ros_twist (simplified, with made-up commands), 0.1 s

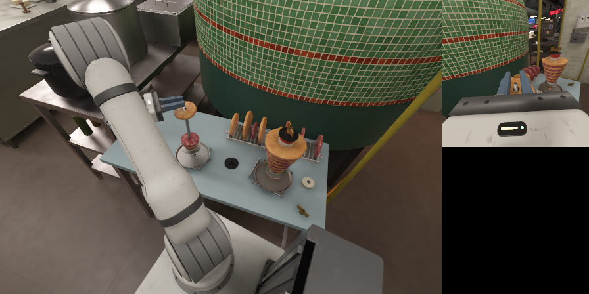R 378 -374 1114, -67 -75 -2, -75 67 -2, 19. Base. Head -61 50. Camera -40 83 1587, 31 -56 -77, -88 -48 0

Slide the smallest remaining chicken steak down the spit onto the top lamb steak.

twist: {linear: {x: -0.012, y: -0.016, z: -0.081}, angular: {x: 0.03, y: 0.03, z: -0.01}}
gripper: {position: 0.019}
cmd_vel: {linear: {x: 0.000, y: 0.000}, angular: {z: 0.00}}
head: {pan: 0.00, tilt: 0.00}
